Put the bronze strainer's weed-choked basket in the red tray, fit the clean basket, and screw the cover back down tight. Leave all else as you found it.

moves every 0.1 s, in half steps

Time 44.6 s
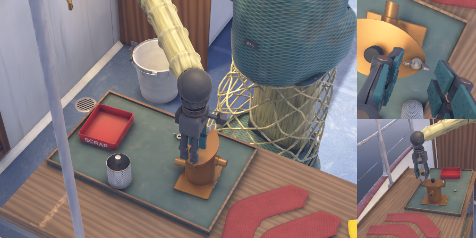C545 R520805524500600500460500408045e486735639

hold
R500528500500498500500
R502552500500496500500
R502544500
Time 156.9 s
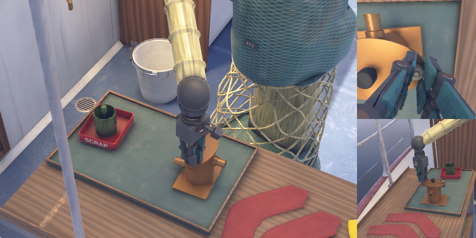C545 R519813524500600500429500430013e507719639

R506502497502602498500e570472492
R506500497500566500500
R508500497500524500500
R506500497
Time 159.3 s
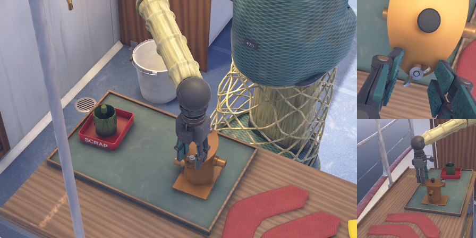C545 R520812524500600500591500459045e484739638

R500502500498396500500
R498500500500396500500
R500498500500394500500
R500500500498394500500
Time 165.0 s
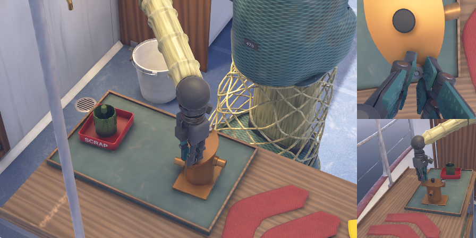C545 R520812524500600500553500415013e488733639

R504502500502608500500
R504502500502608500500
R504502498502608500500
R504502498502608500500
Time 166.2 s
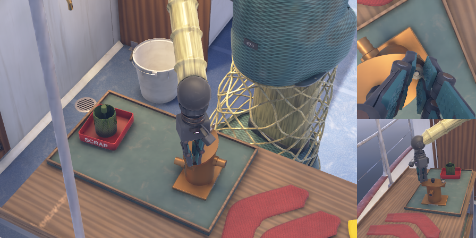C545 R519812524500600500405500470013e509718639

hold
R504502498
hold
R498498502500492500500
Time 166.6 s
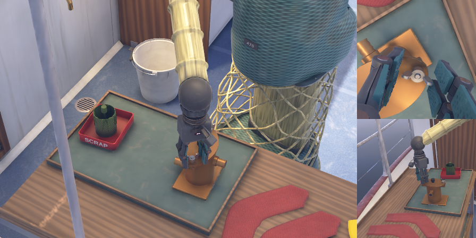C545 R520813524500600500405500470045e509718638

R500500502500454500500
R500500500498412500500
R498500500498392500500e454528502
R498498500500388500500
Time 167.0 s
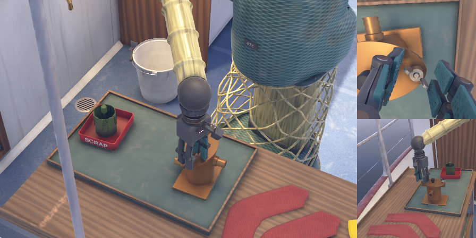C545 R520812524500600500435500424045e501722639

R502500500500388502500
R500500500498390502500
R498502502498390500500
R498500502500390500500
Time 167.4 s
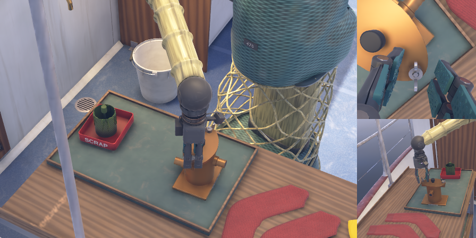C545 R520812524500600500502500400045e492730639

R500500500500388500500
R502500498500390500500
R500500500498392500500e476528498
R500500500498394500500
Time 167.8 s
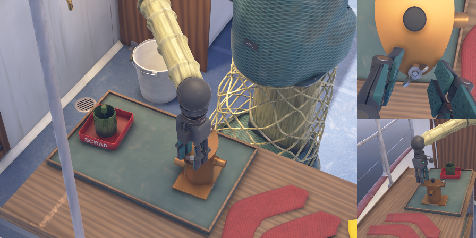C545 R520812524500600500582500443045e485737639

R500500502498394502500
R500500500500394502500
R500500500500394500500
R500500500500394500500
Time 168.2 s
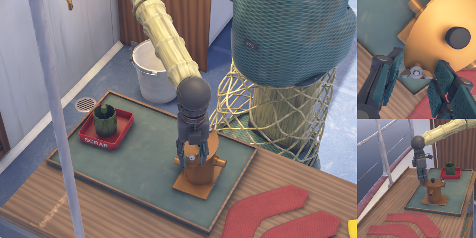C545 R520812524500600500598500519045e480744638

R500502502498394500500
R500500500498396500500
R500500500500394502500
R500500500500394502500
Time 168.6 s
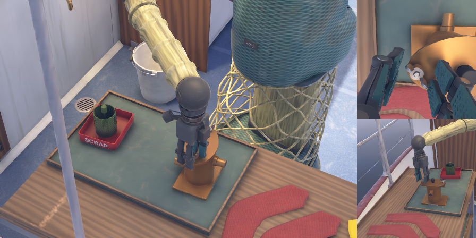C545 R520812524500600500555500583045e477751637

R502500500500394500500
R500500500500396500500
R500500500500396500500
R500500500498394500500
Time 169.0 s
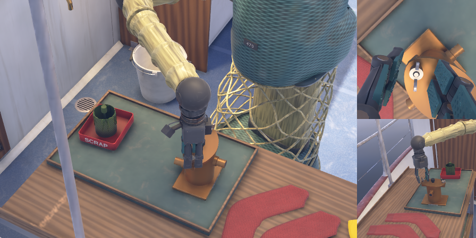C545 R520812524500600500479500598045e475757636

R500500502498394500500
R500500502498394502500
R500500500500396502500
R500500500500398500500
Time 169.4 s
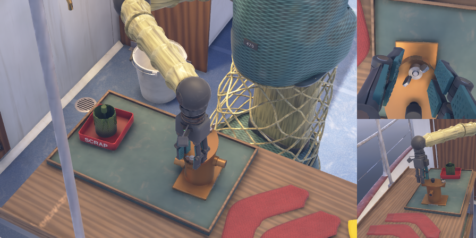C545 R520812524500600500421500562045e473761636

R500500500500398500500
R500500500498400500500e493528495
R502500500498400500500
R500500500500432502500
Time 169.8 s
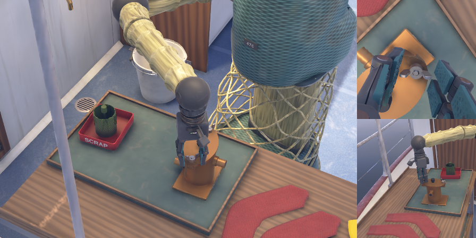C545 R520812524500600500402500481045e471767635

R500500500500474502500
R502500500500496500500
hold
R500500500500500500460
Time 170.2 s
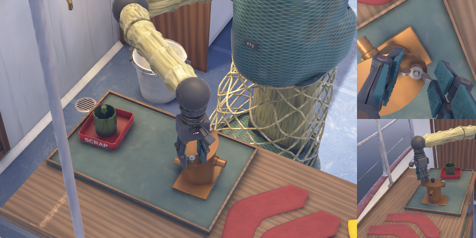C545 R520812524500600500405500469045e472767634

R500498500500500500460
R500498500500500500460
R500500500500500500476
hold
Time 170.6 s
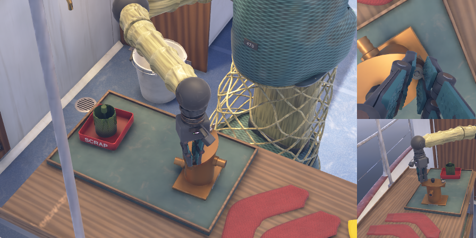C545 R520812524500600500405500469013e472767634

hold
R500500500500504500500
R500500500500534500500e502482504
R500500500500574500500
R500500500502596500500
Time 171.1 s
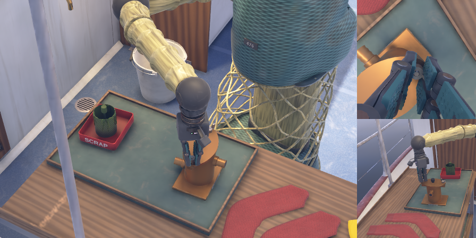C545 R520812524500600500400500496013e472764635

R500500500502602500500
R500500500502602500500
R500500500500604500500
R500500500500606500500
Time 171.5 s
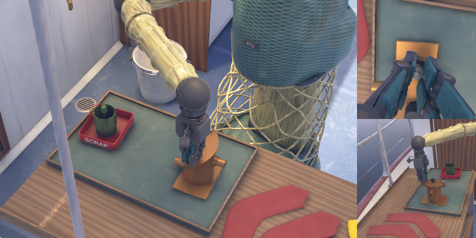C545 R520812524500600500425500567013e473760636

R500500500502606500500
R500500500502604500500
R500500500502606500500
R500500500500606500500
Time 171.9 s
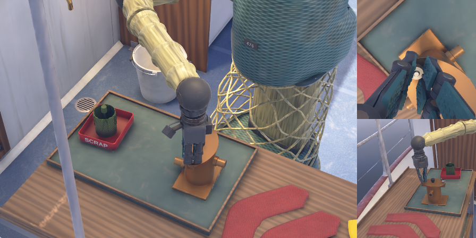C545 R520812524500600500496500600013e475755636

R500500500500606500500
R500500500502606498500
R500500500502606498500
R500500500500606500500
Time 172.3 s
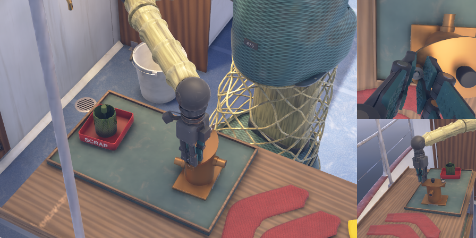C545 R520812524501600500569500573013e477750637

R502500500500604500500e518464504
R502500500502606500500
R502500500502606500500
R502500500502606500500
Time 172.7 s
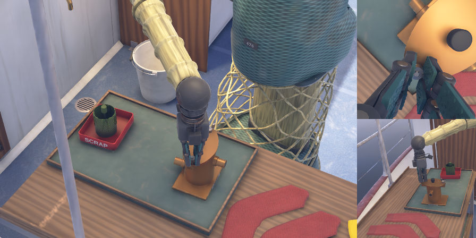C545 R520812524500600500600500502013e481743638

R502500500502606500500
R502500500502604500500
R502500500502606500500
R502500500500608500500
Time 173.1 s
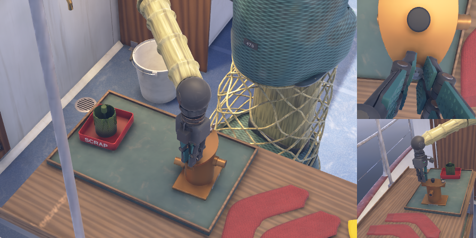C545 R520812524500600500571500429013e486736639

R504500500500610498500
R504500500502612498500e538462501
R504500500502612498500
R504500498502610500500
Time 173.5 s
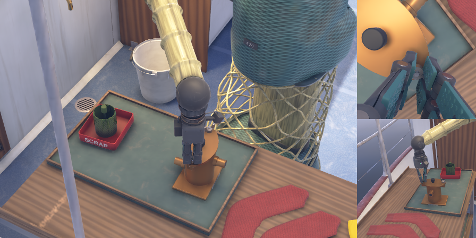C545 R519813524500600500505500400013e493728639

R504500498502610500500
R504500498502612500500
R506500497500612500500
R506500497500610500500
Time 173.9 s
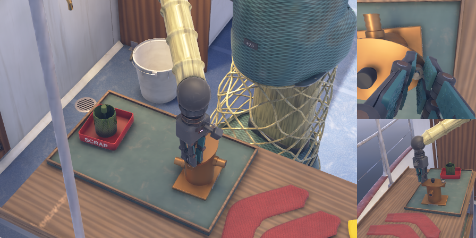C545 R519813524500600500422500437013e503721639

R506500497500580500500
R506500497500536500500
hold
hold
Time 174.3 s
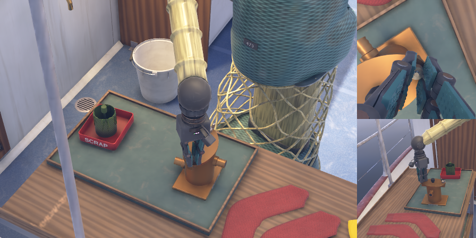C545 R519813524499600500405499470013e508718639

R506500497500498498532
hold
hold
R500500500
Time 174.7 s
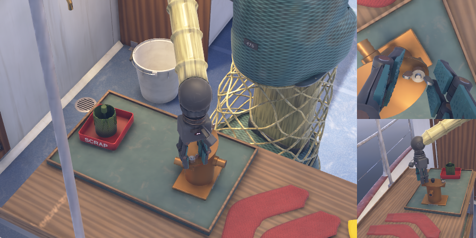C545 R520813524500600500405500469045e508719639

R498500502500490500500
R498500502500448500500e482510502
R500500500500408502500
R500500500498392502500
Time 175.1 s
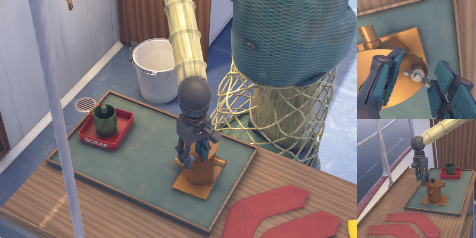C545 R520813524500600500422500437045e504721639

R498498500498390500500
R498500500500390500500
R500500500500390500500
R500500500498390500500
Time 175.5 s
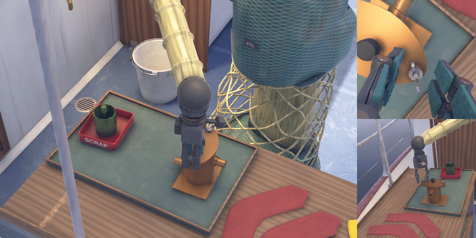C545 R520813524500600500494500400045e493729639

R500500500498390500500
R500500502500390502500
R500500500500390502500
R500500500498392500500
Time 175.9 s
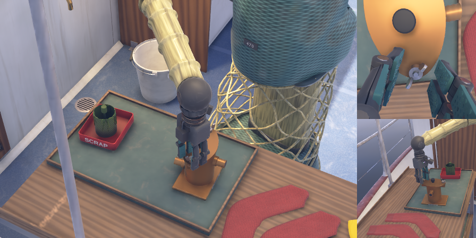C545 R520813524499600500562501422045e486737639

R500500500498394500500e476528498
R500500500500394500500
R502500500500394500500
R500502500498396500500
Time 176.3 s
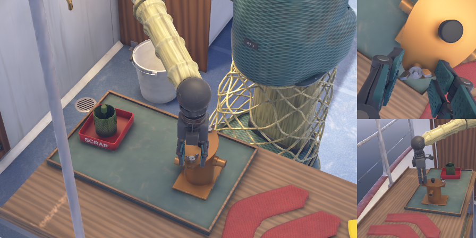C545 R520812524500600500600500501045e481743638

R498500502498396500500
R500500502500394502500
R502500500500394502500
R502500500500396500500
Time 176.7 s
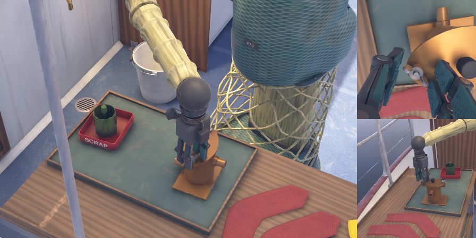C545 R520812524500600500576500565045e477750637

R498500500500394500500
R498500500498394500500
R500500500498394500500
R502500500500394500500
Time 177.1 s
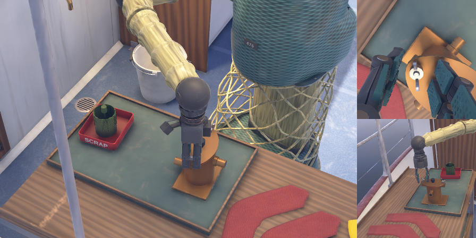C545 R520812524500600500497500600045e474756637

R500500500500394502500
R500500500498396502500
R502500502498396500500
R500500502500396500500
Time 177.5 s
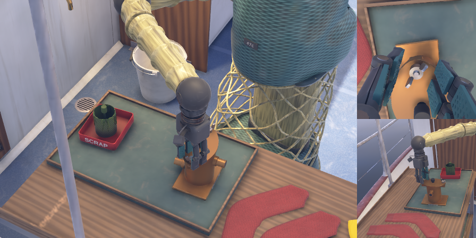C545 R520812524500600500433500575045e473761636

R500500500500396500500
R500500498500398500500
R500500500498400500500e495524494
R500500500498404502500
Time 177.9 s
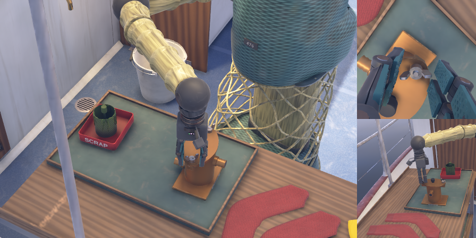C545 R520812524500600500400500506045e472766635

R500500500500438502500
R502500500500476500500
hold
hold
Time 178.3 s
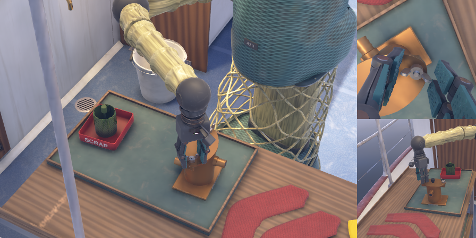C545 R520812524500600500405500469045e472767634

R500500502500502500460
R500500500500502500460
R500500500500500500460
R500500500500500500476
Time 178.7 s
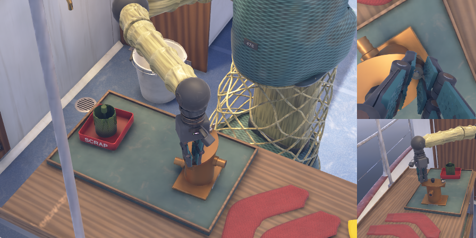C545 R520812524500600500405500469013e472767635

hold
hold
R500500500500504500500
R500500500500538500500e504482502
